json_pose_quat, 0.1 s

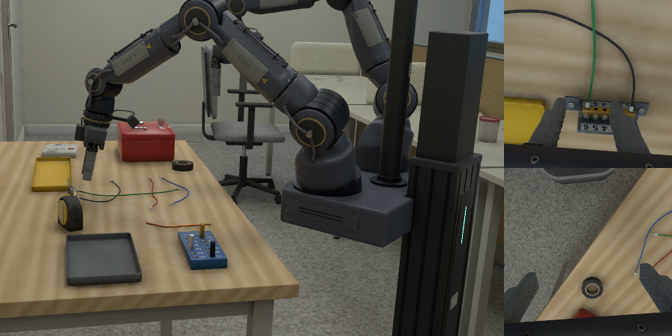R 445 24 1053, 0 0 -100, 0 100 0, 110. L 580 411 865, 11 15 -98, -77 64 0, 47. Camera -677 1530 1309, 55 -80 -24, -82 -58 5
{"right": {"position": [0.445, 0.024, 1.053], "rotation": [0.001, 0.000, -1.000, 0.001], "gripper": 0.110}, "left": {"position": [0.580, 0.411, 0.865], "rotation": [0.083, -0.424, 0.901, 0.042], "gripper": 0.047}}

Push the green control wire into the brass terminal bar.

{"right": {"rotation": [0.001, 0.000, -1.000, 0.000]}, "left": {"position": [0.568, 0.397, 0.890], "rotation": [0.036, -0.426, 0.904, 0.020], "gripper": 0.087}}
